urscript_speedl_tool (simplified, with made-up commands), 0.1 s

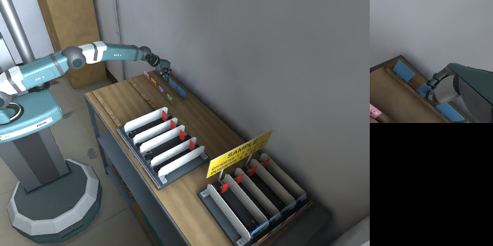R -59 894 1270, 10 99 6, 80 -12 59, 0, tips 15 39 123, 23 52 125, 6 53 124. Base. Camera 948, 5 72 70, 100 -7 0

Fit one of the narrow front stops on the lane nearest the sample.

speedl(in_tool([0.000, 0.000, 0.000, 0.00, 0.00, 0.00]), a=5)
rq_move(255)
set_thumb([0.000, 0.000, 0.000])
set_index([-0.007, -0.010, -0.004])
set_middle([0.000, 0.000, 0.000])
set_base([0.000, 0.000, 0.00])
